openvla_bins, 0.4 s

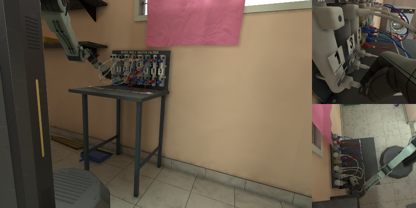R -438 -245 1528, 12 73 67, 90 21 -39, 0, tips 17 48 148, 21 69 151, 8 52 79, -13 50 71. Base. Camera 887, 5 -98 -20

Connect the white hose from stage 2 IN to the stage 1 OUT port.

128 128 126 128 128 128 1 128 128 128 128 128 128 128 128 126 128 129 126 128 128 128
